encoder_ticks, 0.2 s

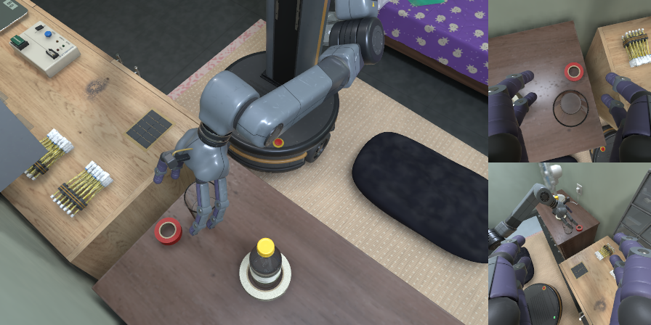R joints 47 35 -15 112 -97 89 -99, 581 -41 449, 35 73 -58, 87 -49 -9, 151, tips 22 -87 176, 22 87 176, -22 87 176, -22 -87 176. L joints 29 31 -2 85 -143 83 -105, 778 343 131, 51 -11 -85, -24 -97 -3, 125, tips 22 73 176, 22 -72 176, -22 -73 176, -22 72 176. Torso joints 685. Camera 939 684 916, -34 -33 -88, -64 77 -4
2586,2449,1878,3317,940,3056,917,151,22,-87,176,22,87,176,-22,87,176,-22,-87,176,2383,2400,2029,3015,424,2996,856,125,22,73,176,22,-72,176,-22,-73,176,-22,72,176,685

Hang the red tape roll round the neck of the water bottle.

2585,2449,1879,3317,940,3056,917,151,22,-87,176,22,87,176,-22,87,176,-22,-87,176,2452,2360,1989,2891,412,2978,805,126,22,73,176,22,-72,176,-22,-72,177,-22,72,176,685
